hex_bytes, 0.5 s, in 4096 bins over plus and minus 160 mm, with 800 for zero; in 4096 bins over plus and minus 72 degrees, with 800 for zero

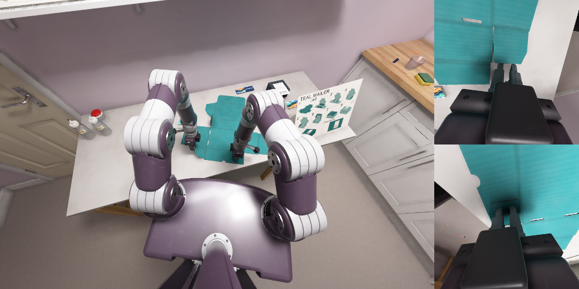R 117 821 363, 0 100 1, 14 -1 99, 16. L -137 790 401, -4 99 -15, -18 -16 -97, 16. Base. Camera 844, 0 88 47, 100 0 0

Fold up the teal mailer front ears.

7F4801801800800800D35B648067988E78027BFD388007FC7FF
